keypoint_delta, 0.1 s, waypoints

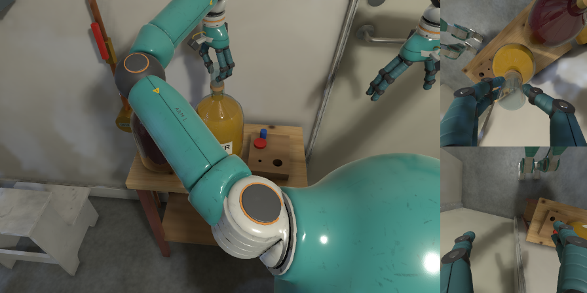R 438 486 614, 0 100 0, -98 0 -19, 126, tips 0 -75 146, 12 74 147, -12 74 147. L -23 516 739, 1 100 -1, -66 1 75, 27, tips 0 22 144, 12 -22 146, -12 -23 146. Base. Camera 867, -2 75 66, 100 2 0

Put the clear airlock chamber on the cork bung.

R500499501500501500500501499 L501496499508500491489501513t500465482i500527489m500531487 B500499500
